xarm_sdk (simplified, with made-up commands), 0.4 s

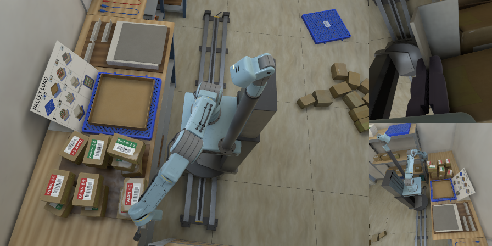R 297 561 126, 6 0 -100, 100 7 6, 2. Base. Camera 118 622 1391, 4 -39 -92, -99 -10 0
arm.set_servo_cartesian([297.2, 560.5, 125.5, 176.7, 0.3, 94.0])
arm.set_gripper_position(22)
base.move(0.0, 0.0, 0.0)

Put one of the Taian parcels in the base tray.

arm.set_servo_cartesian([295.9, 560.8, 140.4, 174.5, 0.6, 94.0])
arm.set_gripper_position(0)
base.move(0.0, 0.1, 0.0)
